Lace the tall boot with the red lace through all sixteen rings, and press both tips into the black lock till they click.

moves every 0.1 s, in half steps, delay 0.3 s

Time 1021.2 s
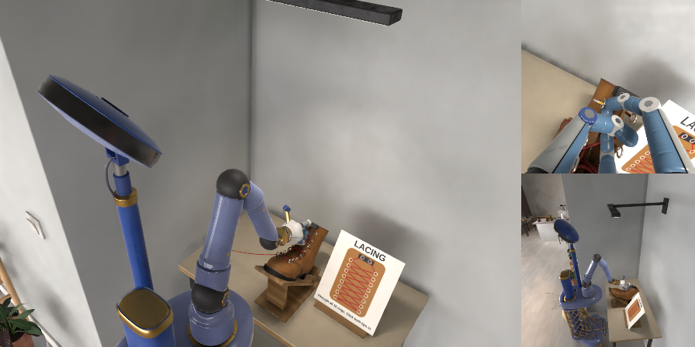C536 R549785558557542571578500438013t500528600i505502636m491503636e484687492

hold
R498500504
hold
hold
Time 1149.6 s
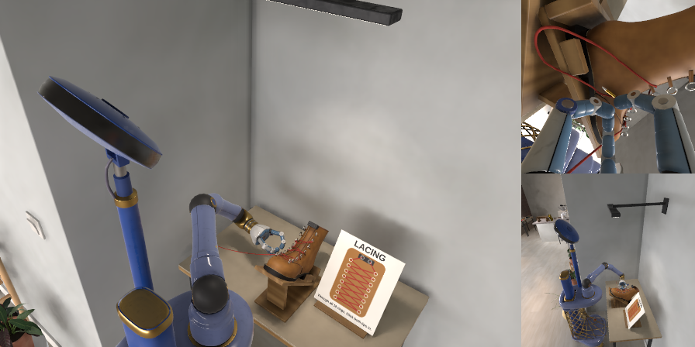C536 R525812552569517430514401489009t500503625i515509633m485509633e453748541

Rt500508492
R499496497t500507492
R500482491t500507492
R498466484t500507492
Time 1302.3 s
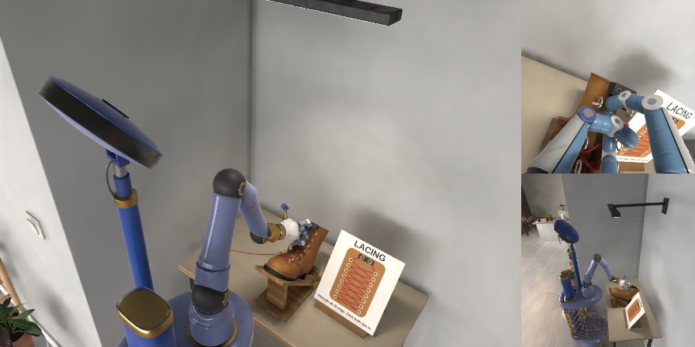C536 R550786557572542555564492423013t500527598i509500633m494506633e481688494

R497500503507498519500
R497500503505500513500
hold
R498500504501498503500
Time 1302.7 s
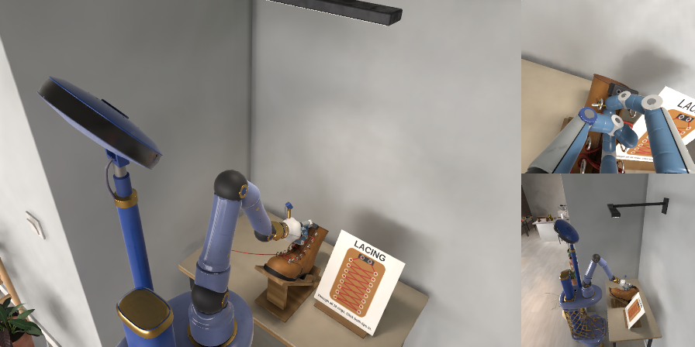C536 R550786558565548559564506424013t500527598i508500633m494506633e482686489

R499500502
hold
hold
hold
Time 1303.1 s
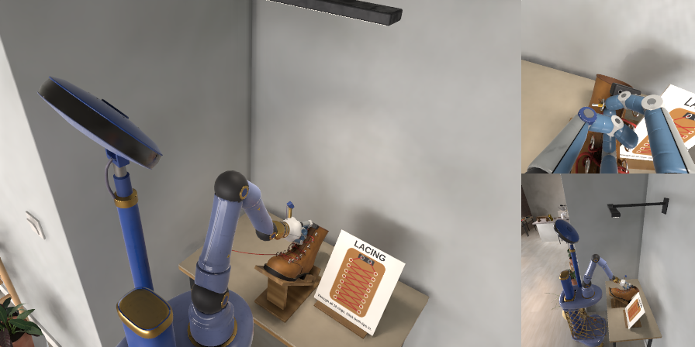C536 R549786558564549560564509424013t500527598i508500633m494506633e482686489

R499500502
hold
R499500502
R499500502
hold
R499500502
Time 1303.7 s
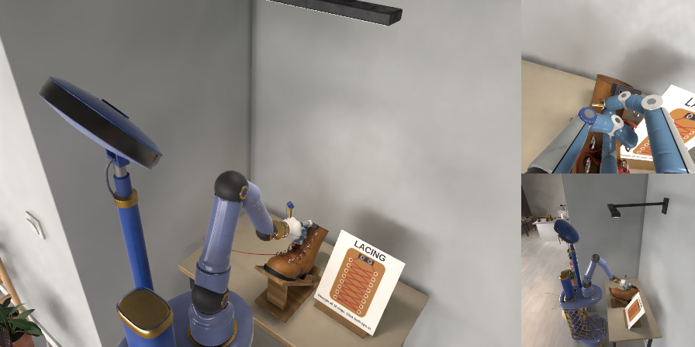C536 R549786558564549560564509424013t500527598i508500633m494506633e482686489

R499500502
hold
R499500502
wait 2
Rt500501503m503497498
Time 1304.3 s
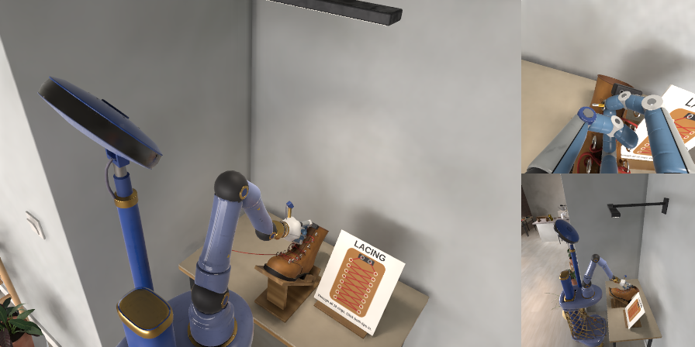C536 R549786559564549560564509424013t500527598i508501633m494506633e482686489

Rt500500501m502497498
hold
Rt500500499m501496499
hold
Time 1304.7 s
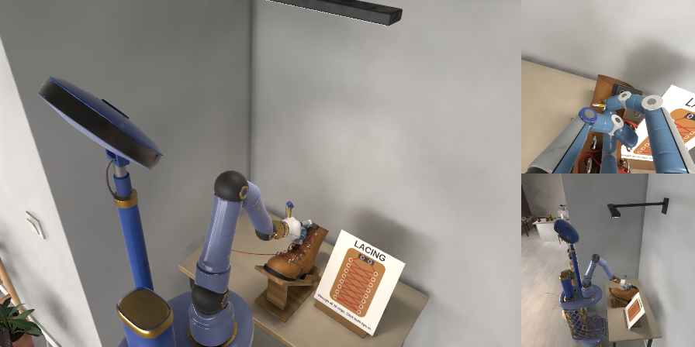C536 R549786559564549560564509424013t500527600i508501633m494506633e482686489

hold
Rt500500501i492499501m506496501
Ri489498494m509494494
Rt500501502
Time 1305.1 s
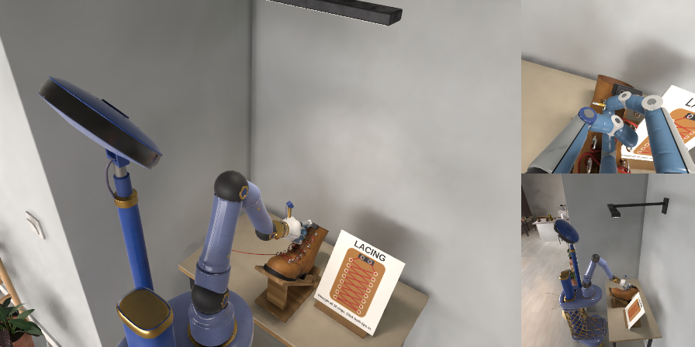C536 R549786559564549560564509424013t500527599i508501633m493505633e482686489

Rt500501502i490498492
Ri490499493
Rt500499498
hold
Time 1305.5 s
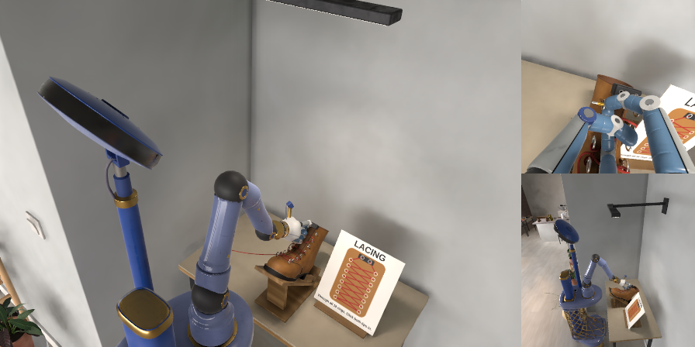C536 R549786558564549560564509424012t500528601i507499634m493503634e482686488

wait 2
Ri494500496m505497496
Rt500500499
hold
R497500503
Rt500500501
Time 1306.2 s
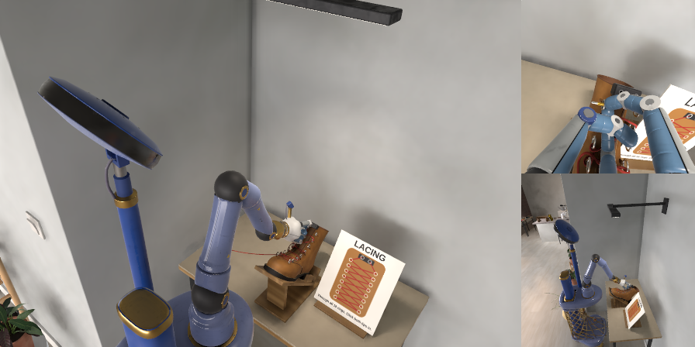C536 R549786558564549560564509424012t500527598i507500634m493504634e482686489

R497500503i496499498m503498498
hold
R497500503
hold
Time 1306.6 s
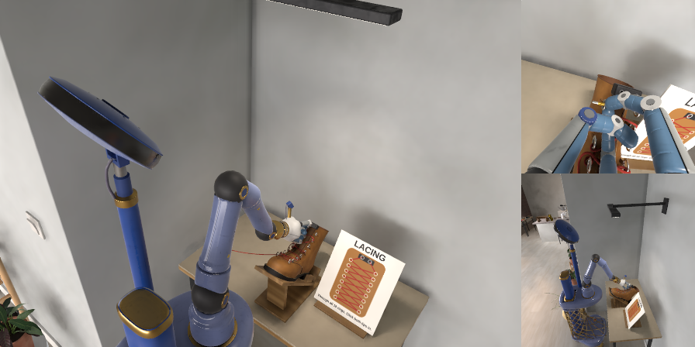C536 R549786559564549559564509424012t500527599i508500634m493504634e482686488

hold
hold
hold
hold
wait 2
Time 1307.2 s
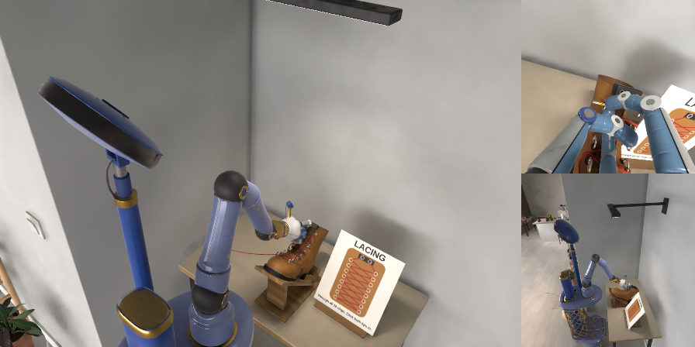C536 R549786559564549559564509424013t500527599i508501635m493505634e482686488

hold
Rt500499500i503501502m501498500
Ri503503502
Ri502504502
Rt500500499i502504502
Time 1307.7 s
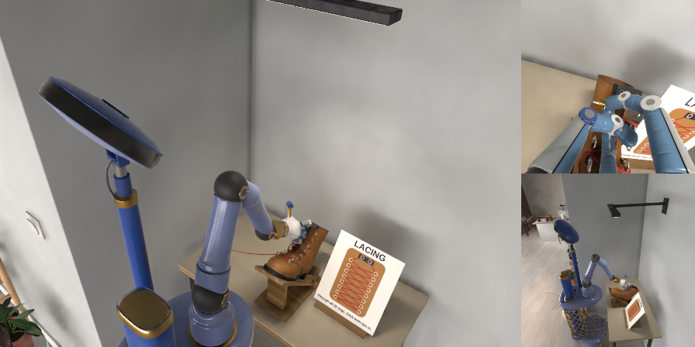C536 R549786559564549560564509424013t500527599i508501635m493505635e482686488

Ri502504502
Rt500500498i503503502m501498499
Rt500500499
Ri504501502
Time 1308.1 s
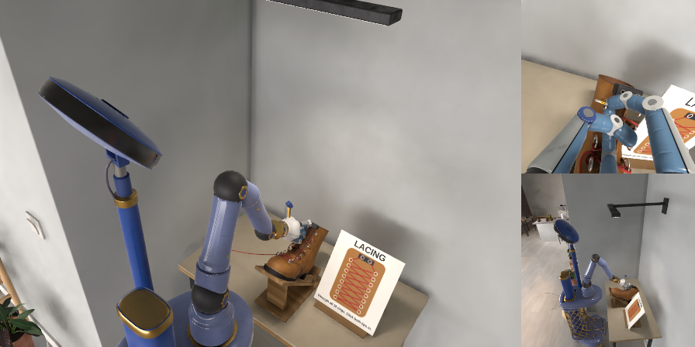C536 R548786559564549560564509424014t500527598i509503636m493506635e482686488

Rt500501501i505500502
hold
hold
hold
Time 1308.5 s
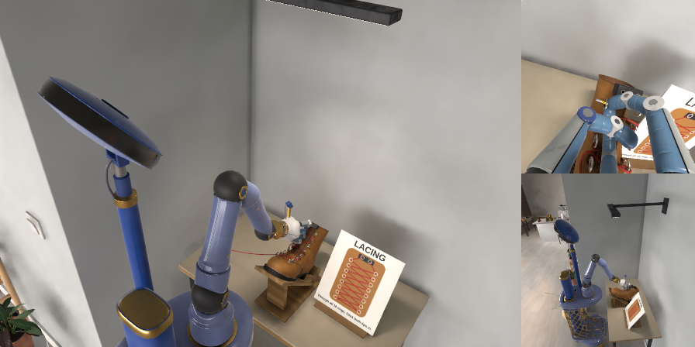C536 R548786559564549560564509424015t500527598i510504636m494506635e482686488

hold
Rt500499500i497501500m501497500
Ri498500500m500496500
hold
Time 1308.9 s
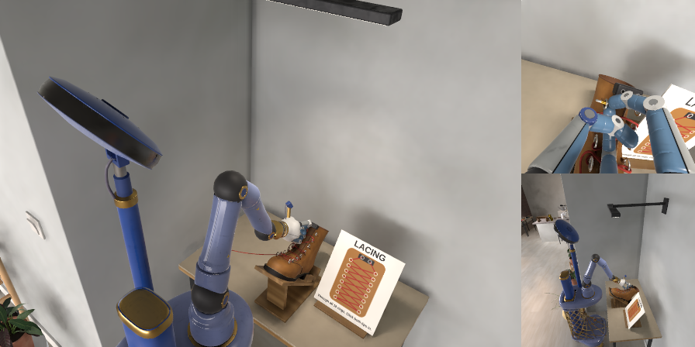C536 R548786559564549559564509424015t500528598i510504636m494506635e482686488

Ri499500500m501498499
Ri500501500
Rt500501500
hold
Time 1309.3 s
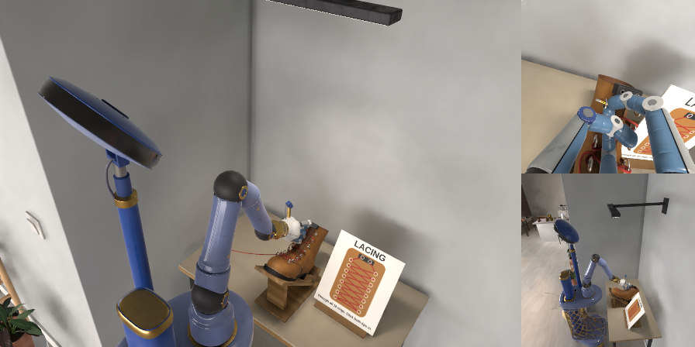C536 R548786559564549560564509424014t500527598i509503636m493505636e482686488

Rt500500499
Rt500499500
hold
Rt500499500
Rt500500499
hold
R499500502
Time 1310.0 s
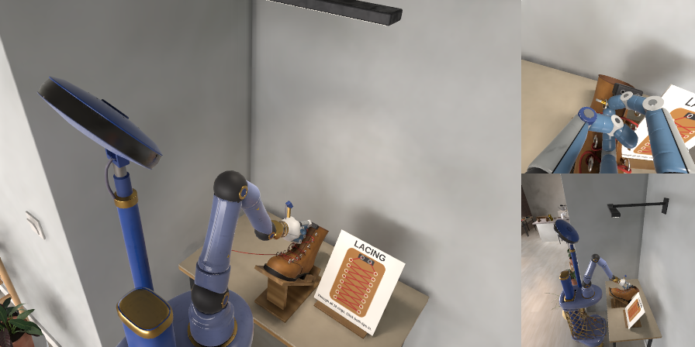C536 R548786559564549560564509424014t500526598i509504636m493506636e482686488

R499498502t500501501m501499500
R497496501m501499499
Rt500501502
R497496501i500499500m501498499
R496496500t500499500
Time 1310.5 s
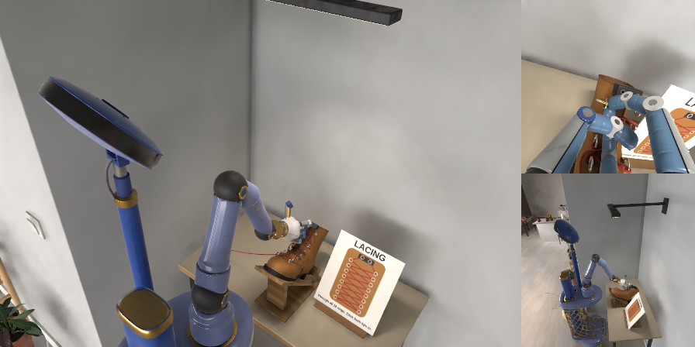C536 R548786559564549560564509424015t500527598i509504636m493506636e482686488

Rt500499501i499500500m500498500
hold
Rt500499500
Rt500500499
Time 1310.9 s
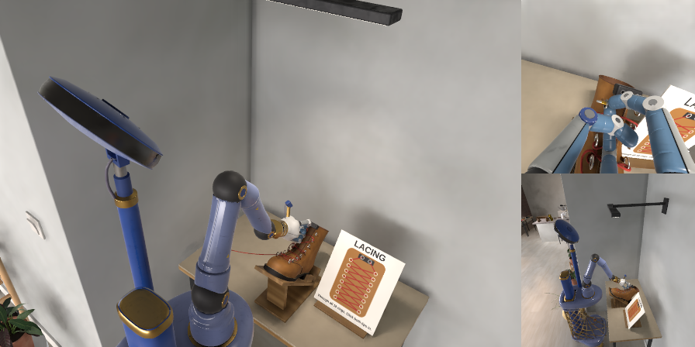C536 R548785559563549560565509424015t500527599i509504636m493507637e481685487

hold
Rt500501499
Ri498500500m500497500
Rt500501500
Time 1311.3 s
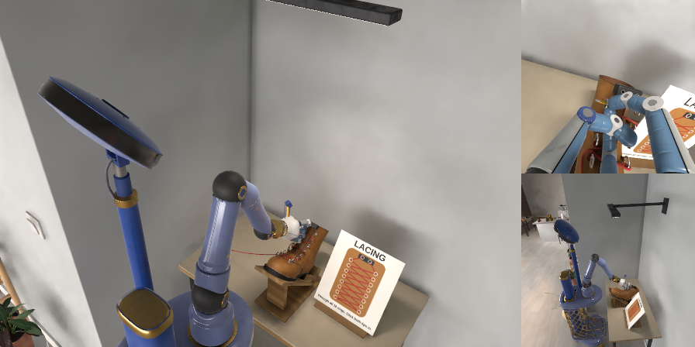C536 R548785559563549560565509424015t500527599i509504637m493507637e481685487

hold
Rt500499500i497500500m500497500
Rt500499501i497501500
Ri497501500
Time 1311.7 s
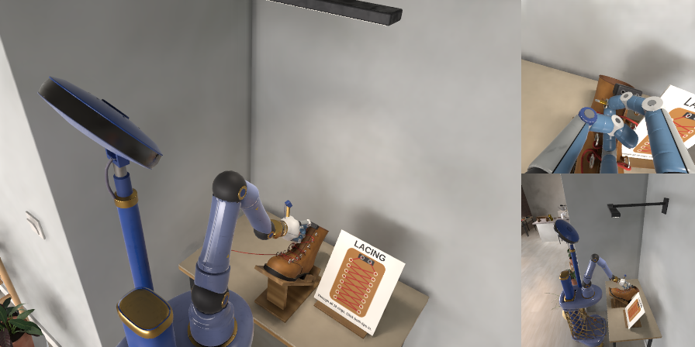C536 R548785558563549560565509424015t500528599i508504637m493507638e481685487

Rt500500499i497501500m500497500
Rt500500499
Ri498500500
Ri499498500m501497500
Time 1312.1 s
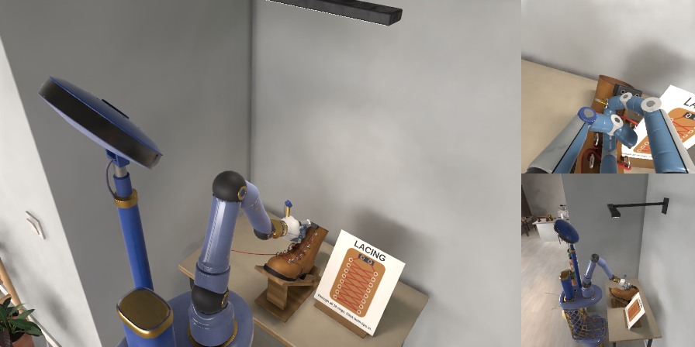C536 R547785558563549560565509424015t500527598i507505638m492507638e481685487

hold
R499500502t500501501i499497500
Ri499497500
Rt500500499m501497500
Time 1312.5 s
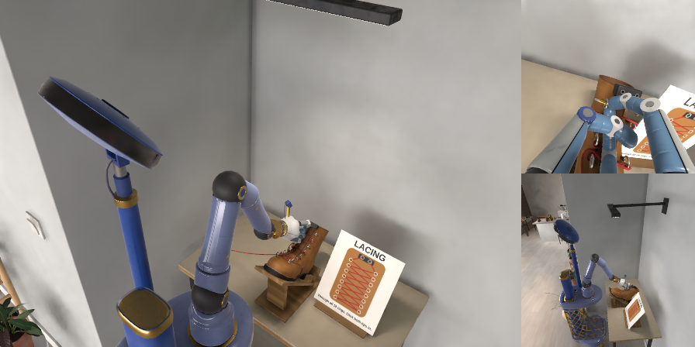C536 R548785558563549560565509424014t500527598i507504639m493507639e481685487

Rt500499500i499498500
Ri498499500
Rt500499500i498500500m500497500
Rt500500499i497501500
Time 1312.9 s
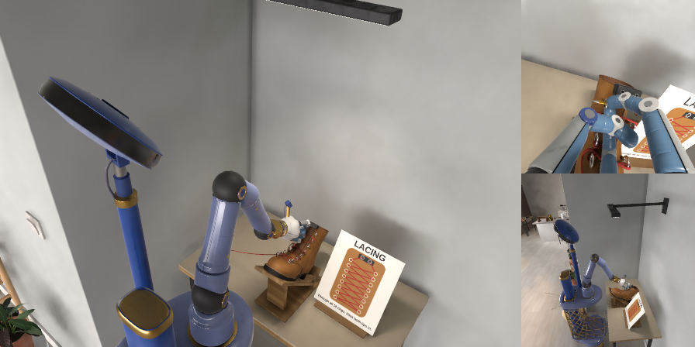C536 R548785558564549560564509424014t500527598i507503640m493507639e481685487

Ri499500500m500498500
Rt500500501i500499500m500500499
Rt500499501i502500499m499500499
R499500502t500498501i502500499m498500499
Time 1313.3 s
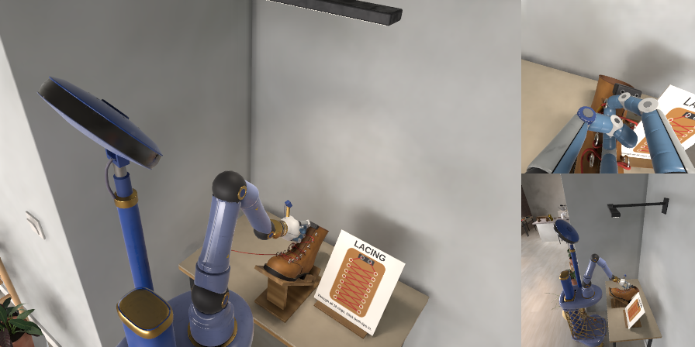C536 R547785558564549560565509424014t500527598i507504641m493507640e481685487

R498498499t500497501i503501499m497501500
R496496498t500496504
R495494496t500484518i504502496m495500496
R494490493t500475525i506504495m492501494
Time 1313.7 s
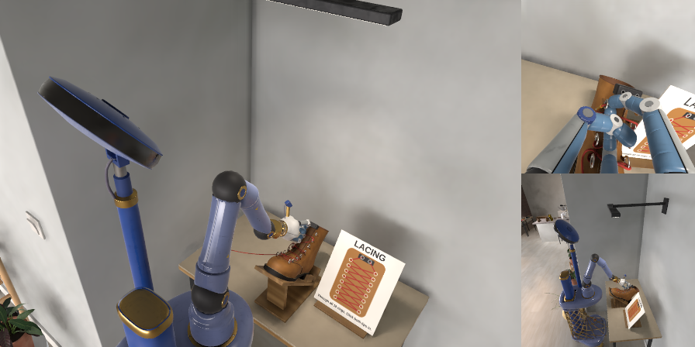C536 R547785558563549560565509424015t500524599i509505640m491509639e481685487

R493488490t500472523i506504494
R492486490t500475516m496501497
R491484487t500482509i502502498
R489484486t500489506
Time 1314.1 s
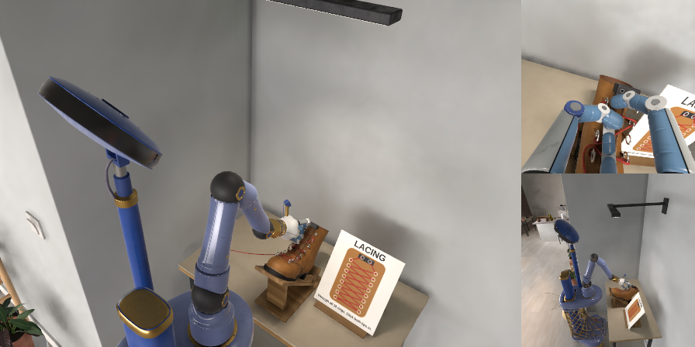C536 R546783557563549560565509424007t500502622i514507635m485509633e479684484

R492488490t500494503
hold
hold
hold
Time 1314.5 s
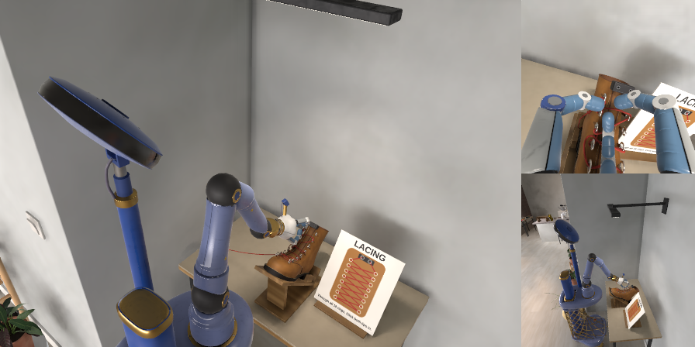C536 R544780555563549560565509424019t500484632i516509633m484509632e477682480

hold
R501492503486492507500
R502486505474484515500
R503482503473484516500
R500488504476486515500
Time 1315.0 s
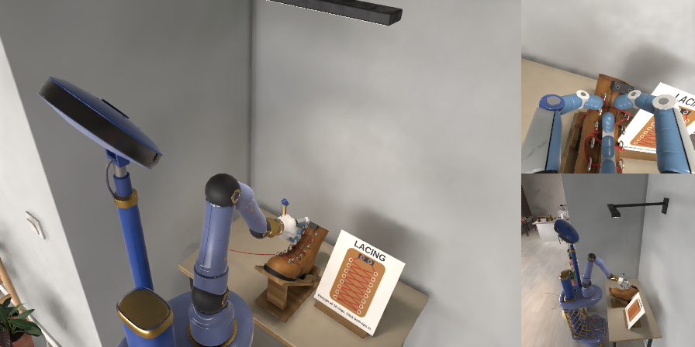C536 R544779555560555558567506426020t500483632i516509633m484509632e477682478

R499490506478486514500
R499488506478486514500
R499488506478488514500
R499490513470490522500
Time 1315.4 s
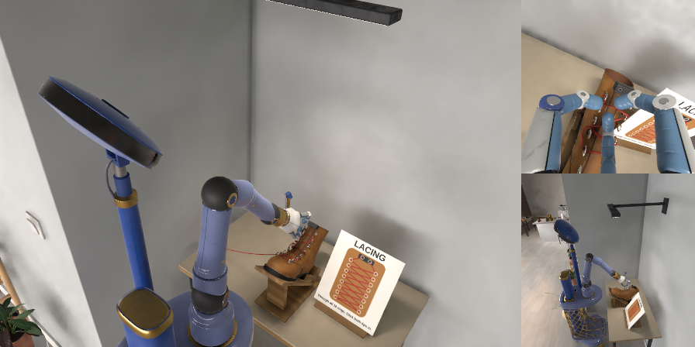C536 R543777556546571553575501433020t500483632i516509633m484509632e475681474

R499492517455496537500m501500500
R496496523441502535500e486542623
R490504526434508516500
R486510527432512496500
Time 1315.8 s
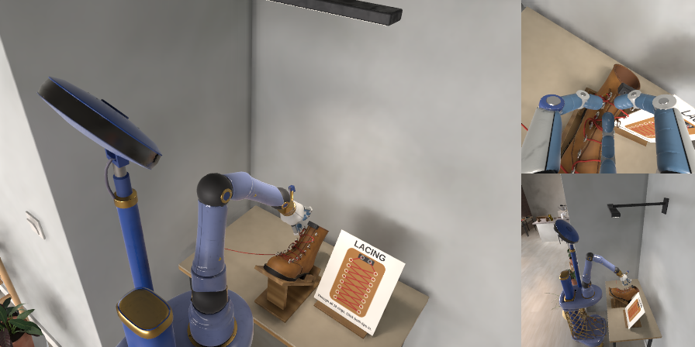C536 R542775558527590534578500438020t500483632i516509633m484509632e471683484

R489516526431514478500
R490522526430512466500
R491528525429512462500
R494540519433512454500
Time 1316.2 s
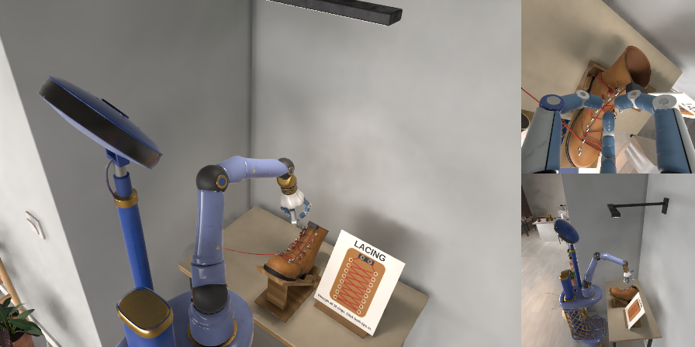C536 R540778562534593485572464440019t500483632i516509633m485509632e465698512

R500558515439510446500
R504570511446508440500
R508574506448506439500
R509568504455504449500
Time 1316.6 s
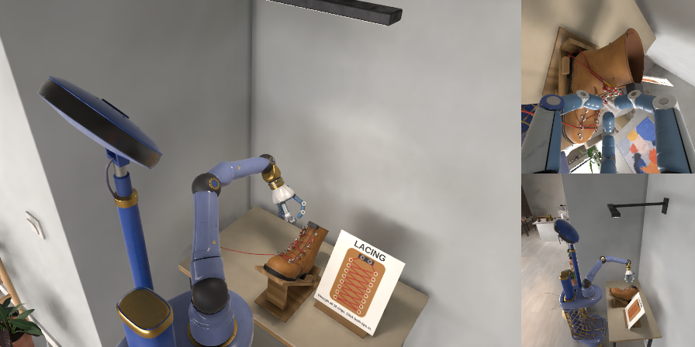C536 R539784564554565447551424459019t500483632i516509633m485509632e457726534

R508552501466502463500
R508532497479502478500
hold
R503506499
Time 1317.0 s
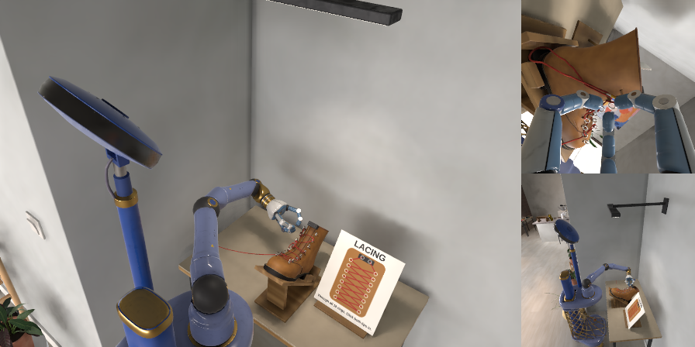C536 R541795565568523431518403486019t500483632i516509633m485509632e457757543

hold
hold
hold
Rt500504503
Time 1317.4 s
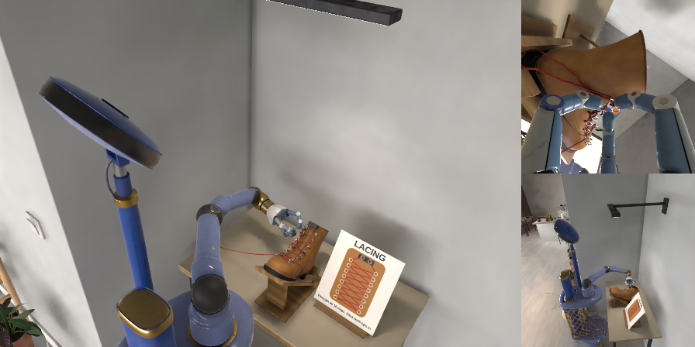C536 R541797565569517429513401490019t500483632i516509633m485509632e458762543

Rt500504504
Rt500508498
Rt500510495
Rt500510495
Rt500510494
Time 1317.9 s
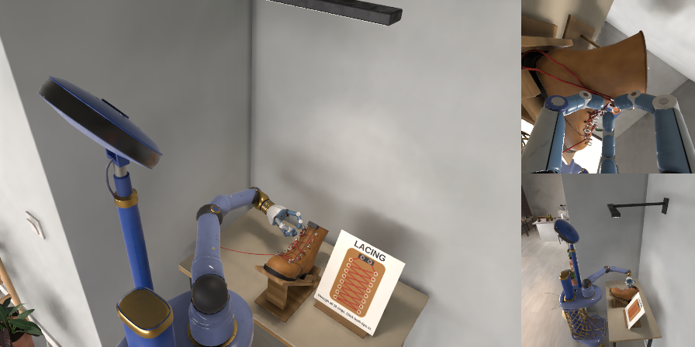C536 R541797565569517429514401489016t500487635i516509633m485509632e458761543

Rt500509494
Rt500509494
Rt500509493
Rt500509493
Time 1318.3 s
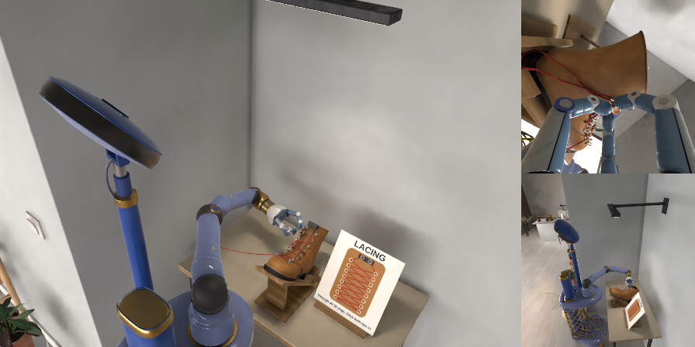C536 R541797565569517429514401489008t500500627i516509633m485509632e458761543

Rt500508493
Rt500508492
R501498498t500507492
R503488497t500507492
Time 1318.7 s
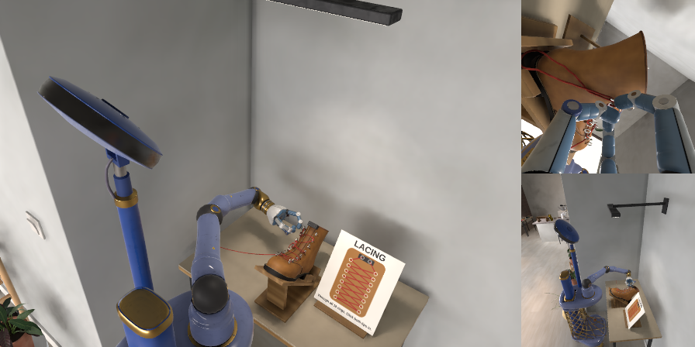C536 R541797565569517429514401489015t500511619i516509633m485509632e458761543

R504476495t500507492
R506472496t500506492
R503474497t500506492
R503484499t500506492
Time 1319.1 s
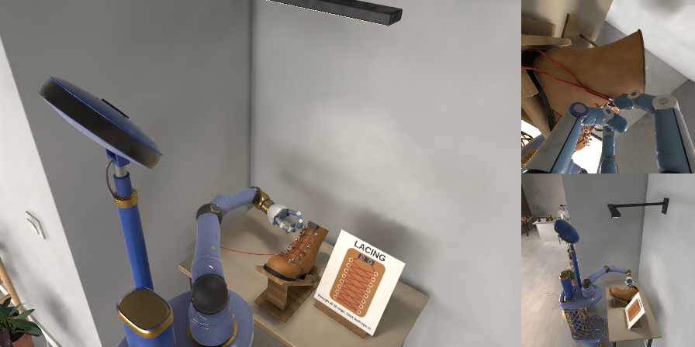C536 R542795565569517429514401489021t500519610i516509633m485509632e458760543

Rt500504494
hold
Rt500501499
R501500498t500501501
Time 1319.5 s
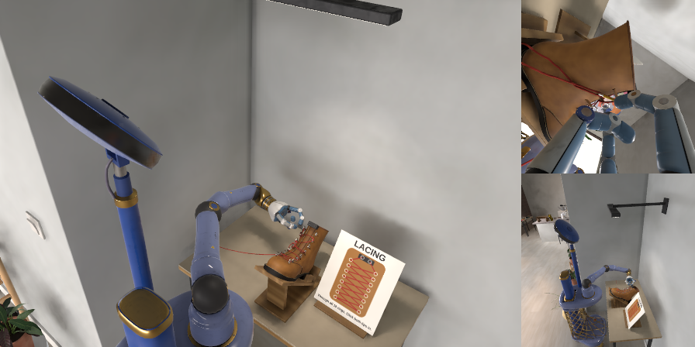C536 R543791564569517430514402489025t500527600i516509633m485509632e458758543

R508502493
R515502487
R517502486t500499499
R515502487t500499499
R511502490t500499499
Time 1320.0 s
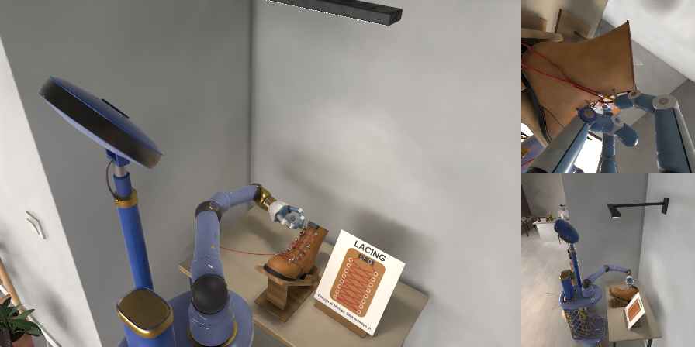C536 R544792563569517429514401490026t500528600i516509633m485509632e458757543

R508502493t500500498
R504502495t500500499
R503500499
Rt500500501
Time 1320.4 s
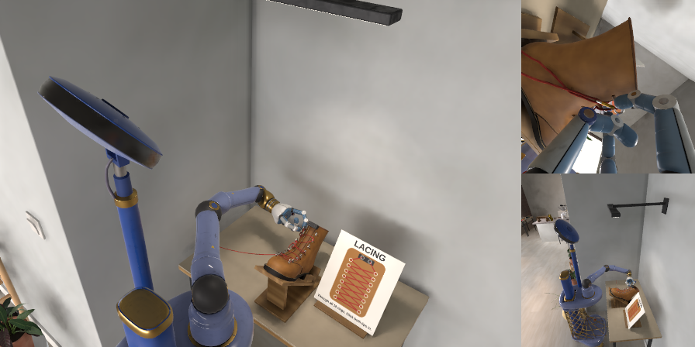C536 R547792561569517429514401489026t500527599i516509633m485509632e458757543

hold
Rt500501502i497498501m503497501
hold
Rt500500499i497498501
Rt500499499i497498501m504498500
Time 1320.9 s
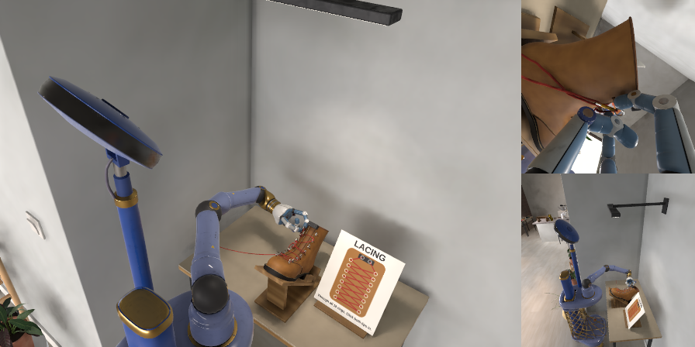C536 R547792561569517429514401489025t500527599i515509633m485509633e458757543

Ri497498501m505498499
Rt500499499i497497501m505498499
Rt500500499i496497500m505497498
Rm505497498
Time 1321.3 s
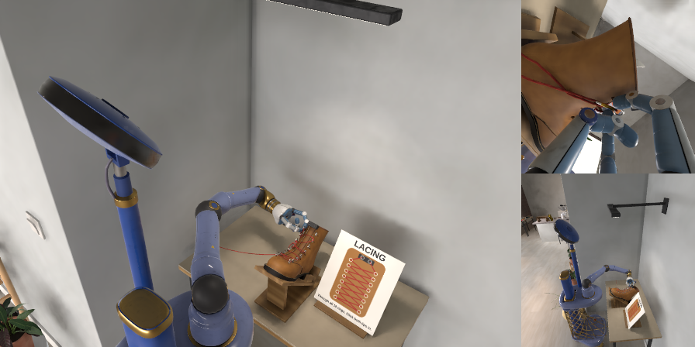C536 R547792561569517430514401489021t500527598i513508634m489506633e458757543

R502502495500500500500t500501501m505497497
Rm505497497
R502500496t500501502i498499500m505498497
Rt500500501i499499500
